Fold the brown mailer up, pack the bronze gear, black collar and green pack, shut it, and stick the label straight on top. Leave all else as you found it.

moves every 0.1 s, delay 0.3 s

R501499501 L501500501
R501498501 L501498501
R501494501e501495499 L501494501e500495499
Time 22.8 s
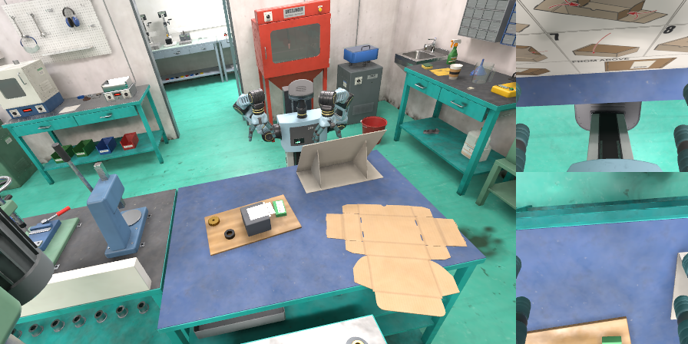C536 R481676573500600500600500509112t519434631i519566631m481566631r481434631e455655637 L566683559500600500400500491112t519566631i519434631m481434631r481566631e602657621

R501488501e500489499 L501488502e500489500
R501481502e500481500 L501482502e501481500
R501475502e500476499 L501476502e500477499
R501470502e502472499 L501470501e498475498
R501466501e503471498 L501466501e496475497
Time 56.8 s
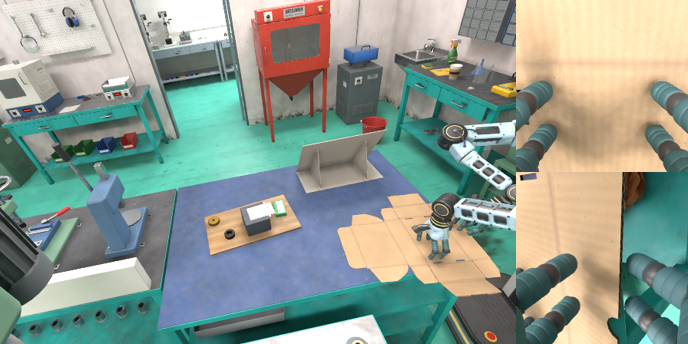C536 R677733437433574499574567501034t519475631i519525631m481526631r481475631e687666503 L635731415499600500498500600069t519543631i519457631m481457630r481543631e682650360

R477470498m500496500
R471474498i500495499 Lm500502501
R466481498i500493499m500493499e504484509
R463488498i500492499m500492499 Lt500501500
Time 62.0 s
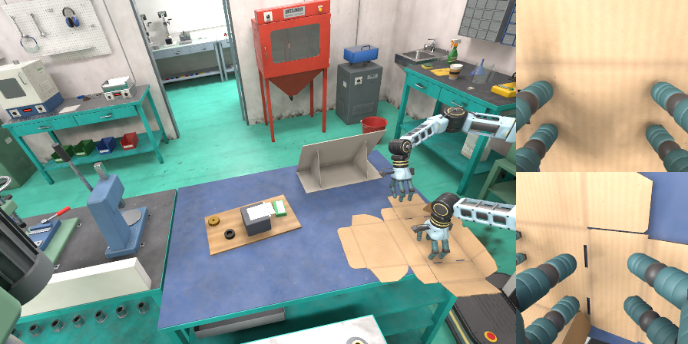C536 R627715472502589455498545589036t518474631i519526631m481525631r481474631e698658526 L635731415500600500498500600069t518543631i519457631m481457631r481543631e682650360

R495522499
hold
R500505499
L501509500t500501501
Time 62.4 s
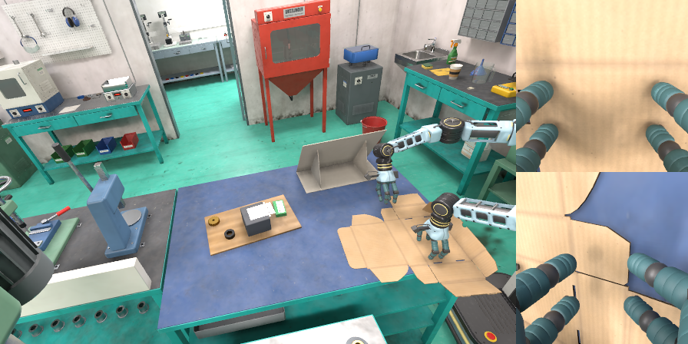C536 R617722474502586450498550586036t518474631i519526631m481525631r481474631e691664514 L635731415500600500498500600069t518543631i519457631m481457631r481543631e682650360

R500501500
hold
hold
Lt501500500
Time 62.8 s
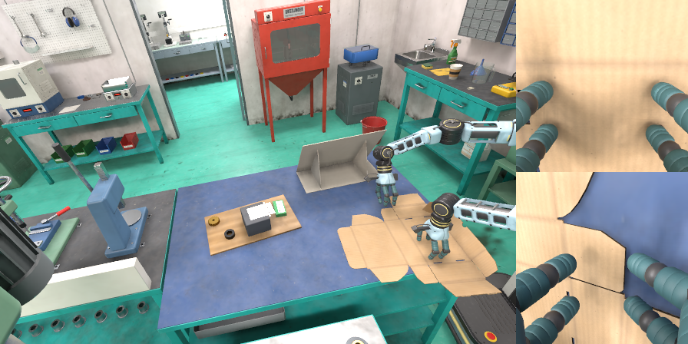C536 R616724474501587450498550587036t518474631i519526631m481525631r481474631e691665513 L635731415500600500498500600070t518543631i519457631m481457631r481543631e682650360

R498501500
Lm500505501r500501500
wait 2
Lm500506501r500501501
Li500500501
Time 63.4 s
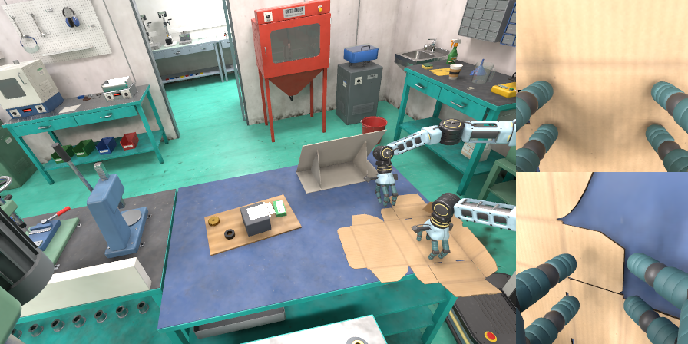C536 R616724474501587450498550587036t518474631i519526631m481525631r481474631e690665513 L635731415499600500498500600070t519543631i519457631m481457631r481543631e682650360

R500500499
R500506498
R500517496500501499500 Lm500506501
R500521494 Lt500501500
R500515493
R500506492
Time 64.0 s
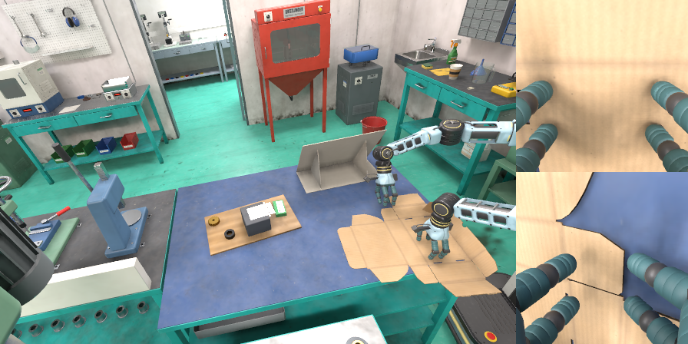C536 R616725474501587450498550587036t518474631i519526631m481525631r481474631e690666513 L635731415499600500498500600070t519543631i519457631m481457631r481543631e682650360

R501502490
R501502488i500501501m500501501
R501502488
R501501489 Lm500507501
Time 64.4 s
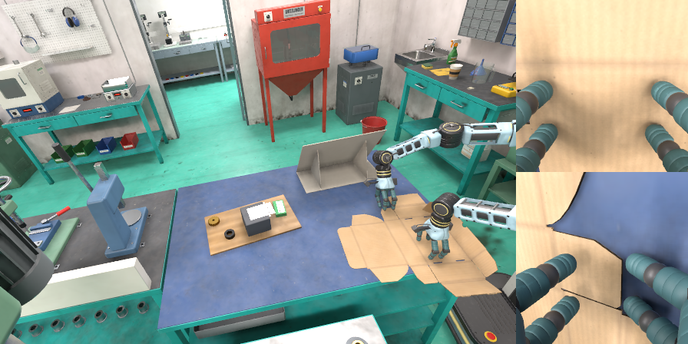C536 R616729472501587450499550587034t518474631i519525630m481525631r481474631e690668511 L635731415499600500498500600070t519543631i519457631m481457631r481543631e682650360

R501502491 Li500501500
R501502491
R501501492 Lr500503500
R501498492m500497500
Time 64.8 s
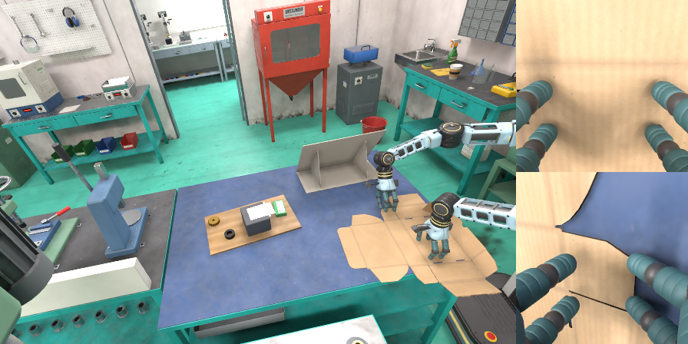C536 R616729470501587451499549587036t518474631i519526631m481527631r481474631e689668510 L635731415500600500498500600070t519543631i519456631m481456631r481542631e682651360

R501495493i500498500 Lm500508500
R501490493i500496500m500495500 Lt499500499i500502499
R501485493i500494499m500492499 Lt499500500
R501481492i500492499m500490499 Lt499499500
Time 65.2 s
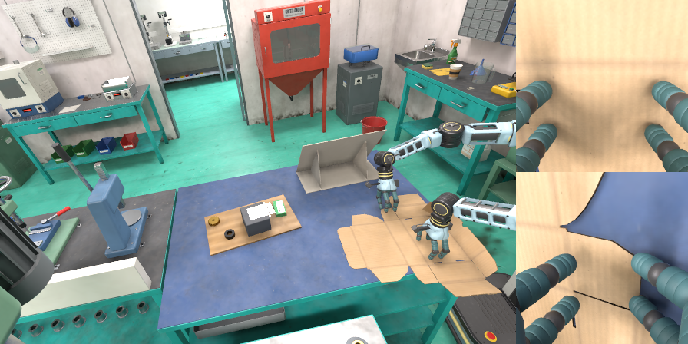C536 R616728469501587451499549587039t518474631i519530632m481530632r481474631e689667510 L635731415500600500498500600071t519543631i519456631m481456631r481542631e682651360

R501480489i500490498m500489498e499487499 Li500501500
R501480486i500489498m500488498e498487497 Li500499501
R501481483i500488498m500487498e497490495 Lr500503501
R501484482i500488498m500487498 Lm500509501
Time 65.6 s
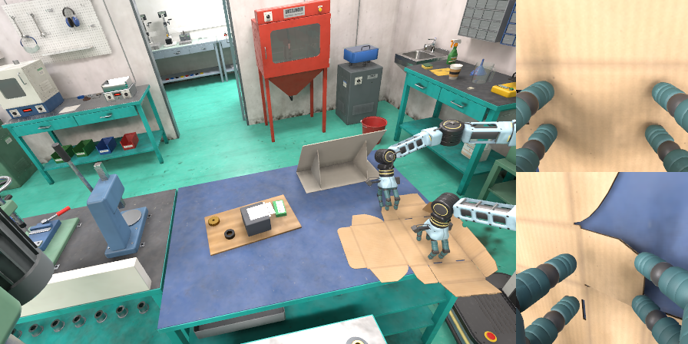C536 R616723468501587451499549587041t518474631i519531632m481532632r481474631e689665511 L635731415500600500498500600069t518543631i519458630m481456631r481542631e682651360

R501489483m500487498
R501495485i500490498m500488498 Lr500504501
R501499488 Lt501500500
R500503498i500497500m500495500 Li500498500
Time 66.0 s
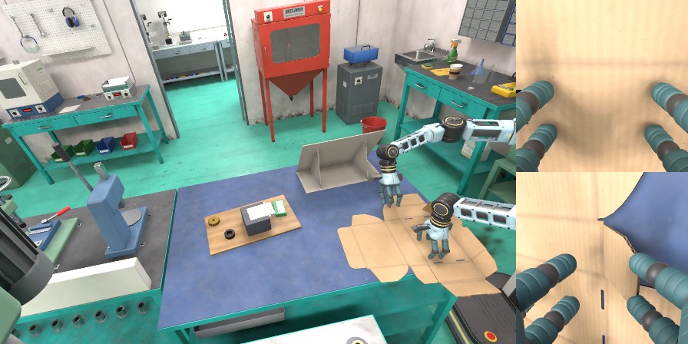C536 R616716465501587451499549587035t518474631i519526631m481526631r481474631e689661510 L635731415499600500498500600069t518543631i519458631m481457631r481542631e682650360

R499506515i500502501m500500501
R498510526i500505502m500503502 Li500497500
R498514529i500507502m500505502
R499520524i500507502m500507502 Li500496500
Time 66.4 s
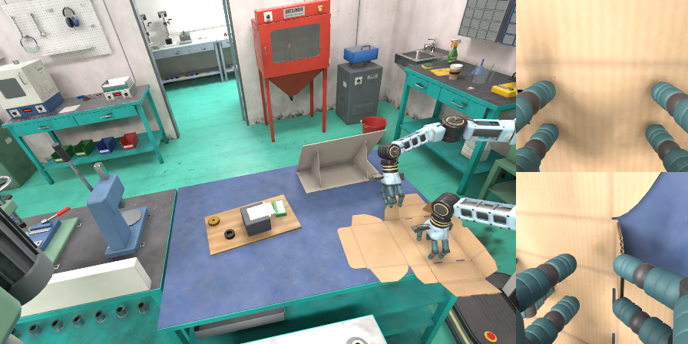C536 R616715463501587451499549587025t518474631i519515628m481516628r481474631e689660509 L635731415500600500498500600068t519543631i519459631m481458631r481543631e682650360

R499528519m500507501
R500531511 Li500495500
R500527504i500502500 Lm500507500
R501518496
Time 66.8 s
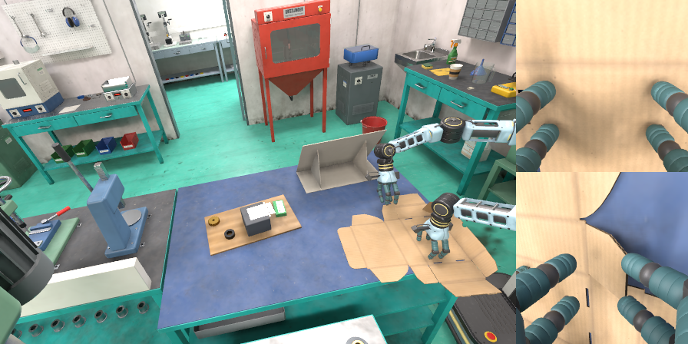C536 R616720471501587450499550587032t518474631i519523631m481521631r481474631e690662512 L635731415500600500498500600068t519543631i519459631m481458631r481543631e682650360

R501509491 Lm500506500
R501504483
R501501477 Li500499500
R501498473 Lm500506501r500502500
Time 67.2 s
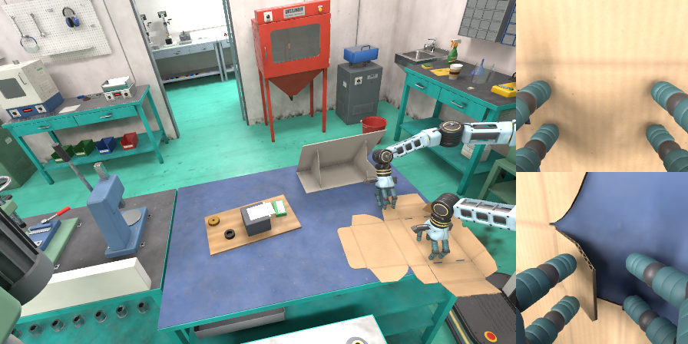C536 R616728473501587450499550587035t518474631i519525631m481525631r481474631e690667511 L635731415500600500498500600071t519543631i519456631m481458631r481543631e682650360

R501494474
R501488477 Li500500501
R501481478
R502477475 Li500501500m500506501
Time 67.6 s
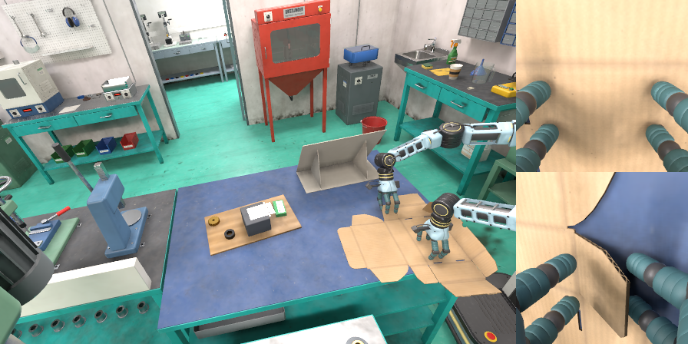C536 R616728465501587450499550587035t518474631i519525631m481525631r481474631e689667509 L635731415500600500498500600071t519543631i519456631m481458631r481543631e682650360

R502478470
R502486465 Lr500502501
R502495462 Li500502500
R502505464 Lt499501501
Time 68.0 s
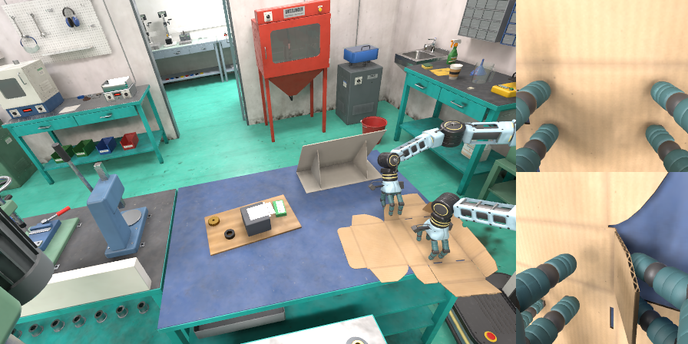C536 R616722458501587450499550587036t518474631i519526631m481526631r481474631e688665508 L635731415500600500498500600071t519543631i519455631m481458631r481543631e682650360

R502513468 Li500502500m500505501
R501517475
R501518482m500498500 Li500502500
R501514489 Li500501500
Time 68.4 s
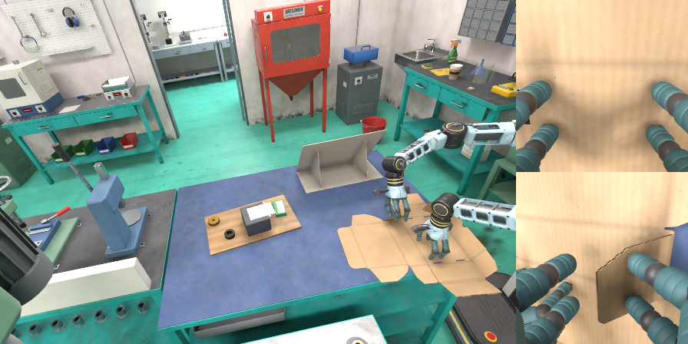C536 R616721446501587450499550587036t518474631i519526631m481526631r481474631e686663502 L635731415500600500498500600071t519543631i519456631m481458631r481543631e682650360

R501509494i500499500m500499500
Rm500501500
Rm500501500 Lm500504501r500501500
hold
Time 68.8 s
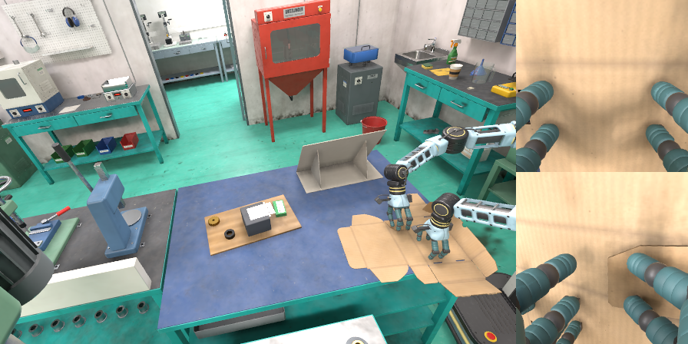C536 R617726440501587450499550587035t518474631i519526631m481525631r481474631e685666497 L635731415500600500498500600069t518543631i519457631m481458631r481543631e682650360

hold
R499484517506500500500t500488500i500513500m500512500r500488500 L501500500t500504499i500496500m500500501r500505500
R498467532512500501500t500483500i500522499m500518500r500483500 L501489500t500505499m500499501r500506500
R501451535519500501500i500519500e503458510 L501472500t500505499m500498501r500506500
R510448524522499501500i500510500 L505457499t500494500i500507500m500506500r500495500
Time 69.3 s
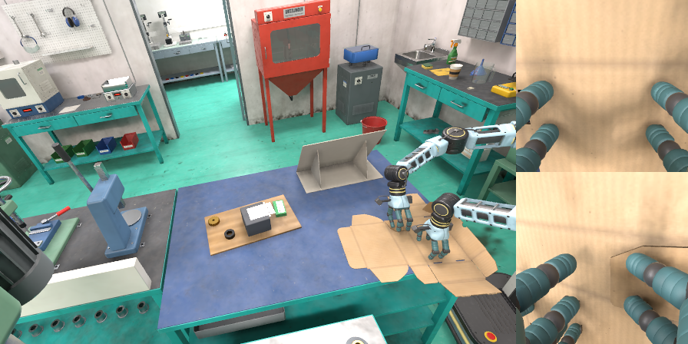C536 R617726439501587450499550587035t518474631i519525631m481525631r481474631e685666497 L635731415500600500498500600069t518543631i519457631m481458631r481543631e682650360

R525469499523499501500i500502500 L520454492502500501500t500487500i500512500m500510499r500489500
R538497477522500501500 L535460483505500500500t500487501i500512500
R546522462521500501500 L546467477507500500500t500488500i500512500m500511499r500489500
R547533458519500501500 L550471474508500500500t500489500i500511500m500506500r500489500e527476447
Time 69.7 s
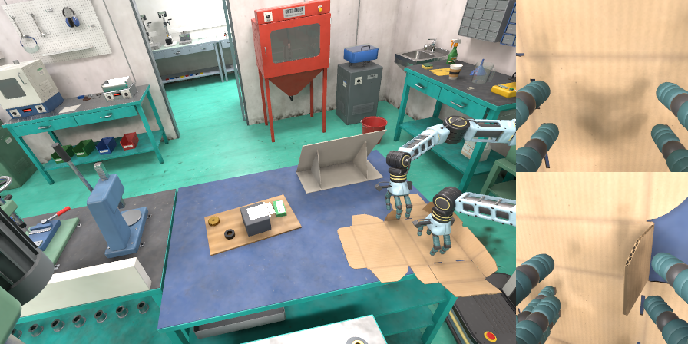C536 R617712450501595468499532595070t518458631i519544631m481542631r481458631e686655501 L635722415499600500498500600071t518544631i519457631m481459632r481546631e683646358

R541542463516500500500 L552478471508500499500t500495500i500505500m500505500r500488500
R532547472512500500500 L553486469507500499500t500495500i500505500m500505500r500495500
R520541484 L553496465507500499500r500495500
R510530493 L551504462507500499500t500495499i500507499m500506499r500495499
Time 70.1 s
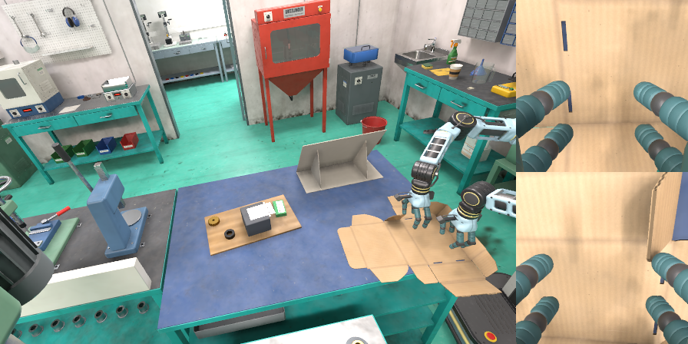C536 R631719438500600492499508600070t518457631i519543631m481543631r481457631e686649496 L649711408498600508498492600042t518529631i519471631m481470631r481533632e689637343

R504518498 L550508461507501499500t500499500i500501500m500501500r500498500
R502512500 L550511461507501499500m500501500r500498500
L549516463507501499500i500499500
Ri500499500 L544524466507500499500e553540460
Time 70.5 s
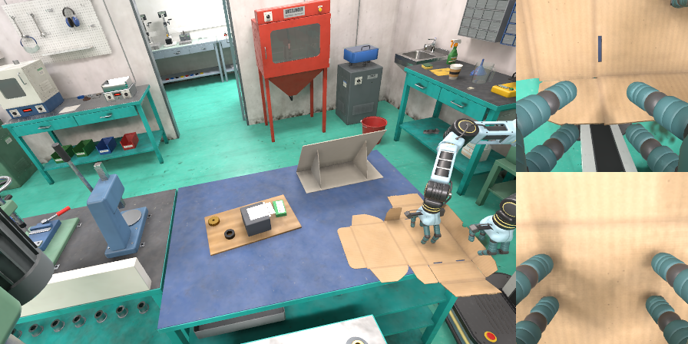C536 R637731432501600500499500600070t518458631i519543631m481543631r481458631e684653489 L666710395498599517498483599033t518524631i519475631m481475631r481526631e701636323

L532538476e538541472
Rt500498500 L519547486e518534486
Ri500498500m500499500 L505539494
Rt500498501i500497501 L494523498
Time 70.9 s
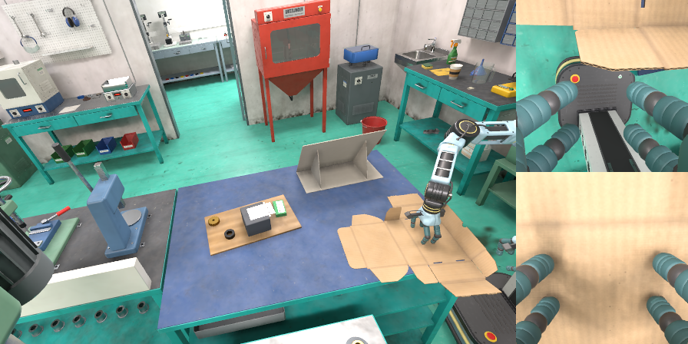C536 R637731432500600500499500600070t518458631i519544631m481543631r481458631e684654488 L681715383498597525499475597034t518525631i519475631m481475631r481525631e718645306

Rt500498501m500499501r500498501 L478507499
Rt500498501m500499501 L464499500
L454496501
Rt500498500r500498500 L450496504
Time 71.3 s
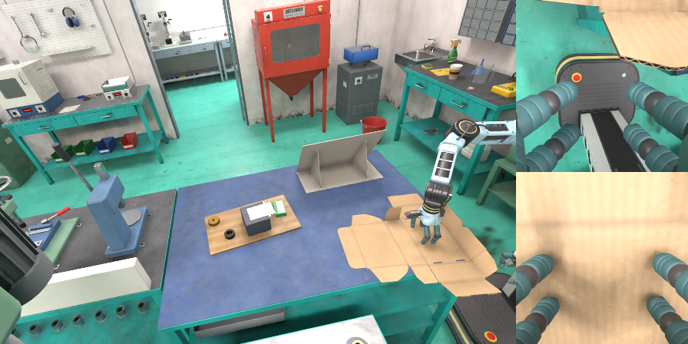C536 R637731432500600500499500600070t518458631i519544631m481543631r481458631e684654488 L683727380499597526498474597034t518525631i519475631m481475631r481525631e721654302

Ri500497501 L452499511
Rt500497500 L455502519e463493527
L462504530
L469505538t500501500
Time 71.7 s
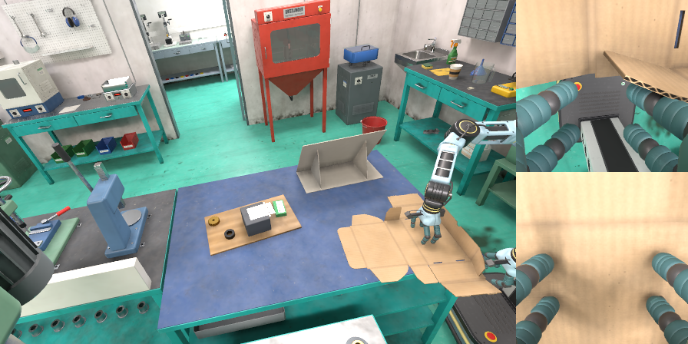C536 R637731432500600500499500600070t518458631i519544631m481543631r481458631e684654488 L668726381499597526498474597034t518525631i519475631m481475631r481525631e713652307

Ri500496500 L481504544
Rr500497500 L492502546r500501500
L503500542r500503500
L511498533
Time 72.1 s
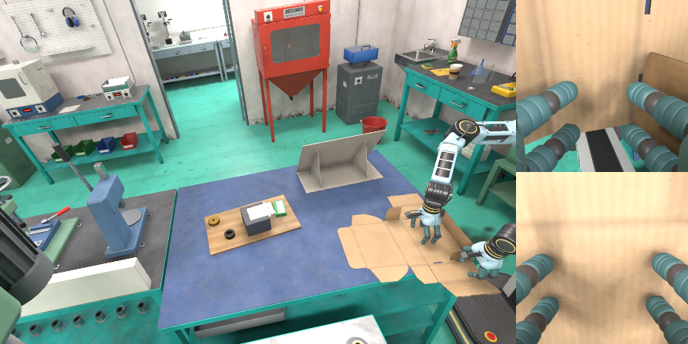C536 R637731432500600500499500600070t518458631i519544631m481543631r481458631e684654488 L656727391499597526498474597034t518525631i519475631m481475631r481523631e701650317

L510498520r500504500
L504498507501500500500
L487496489504500500500
Rr500498501 L471492472506500500500r500502500
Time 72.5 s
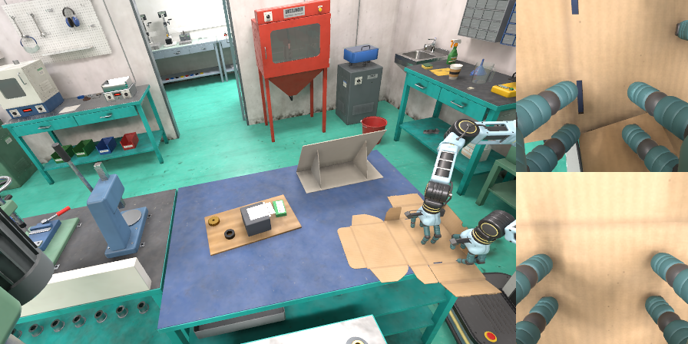C536 R637731432500600500499500600070t518457631i519543631m481542631r481457631e684654488 L657727404499597525498475597035t518526631i519475631m481475631r481524631e694650326

L463484459508500500500
L462478454509500500500r500499500e517505479
L461474456510500501500e513502485
L456474460510500501500
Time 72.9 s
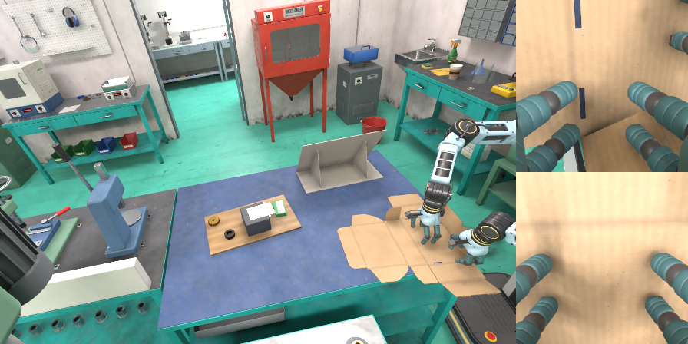C536 R637731432500600500499500600070t518457631i519543631m481542631r481457631e684654488 L653725400499596529498470596035t518526631i519475631m481475631r481527631e694651325

Rt501498500 L450479467509500501500
L445487472509500501500
L445500478508500501500
Rr500498500 L450513482507500501500
